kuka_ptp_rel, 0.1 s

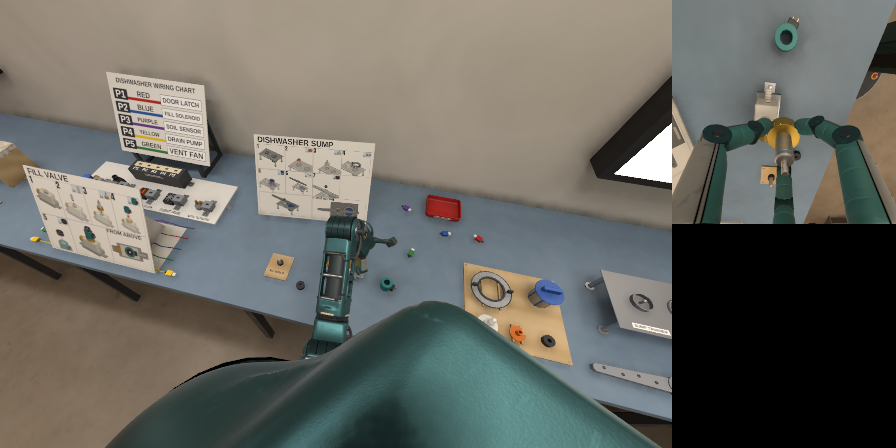R joints 57 15 101 -17 -82 -155, 291 -373 956, 0 4 -100, -9 100 4, 30, tips 0 -24 152, 20 11 151, -19 11 151. Torso joints 793. Base. Head -49 54. Camera 78 -55 1678, 38 -44 -81, -75 -66 0

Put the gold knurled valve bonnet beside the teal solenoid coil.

PTP_REL {A1 0.68, A2 -1.34, A3 0.22, A4 -2.01, A5 -0.21, A6 3.64}
GRIP(15.3)
